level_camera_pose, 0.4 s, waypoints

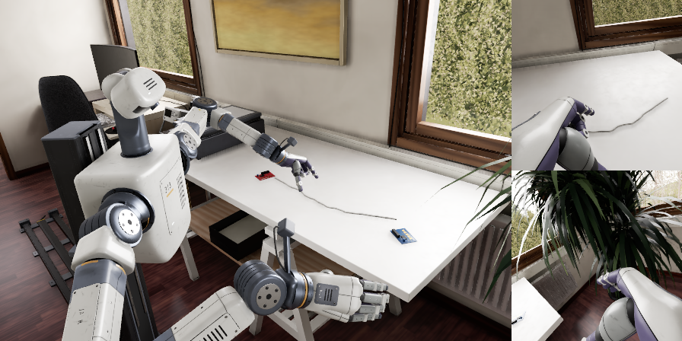R 149 531 588, 41 57 71, 88 -5 -46, 96, tips 15 -12 123, 21 106 124, 4 106 125, -13 107 122, -28 104 102. L 147 656 1276, 40 87 -30, -60 0 -80, 72, tips 15 12 123, 15 -105 124, 6 -44 74, -10 -40 66, -21 -39 60. Base. Camera 1526, -3 42 91, 100 7 0
R537633397541557571588495454096t500500500i500500500m500500500r500500500l500500500 L537664569540587470440500420072t500500500i500500500m500500500r500500500l500500500 B500500500

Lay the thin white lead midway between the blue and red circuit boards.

done
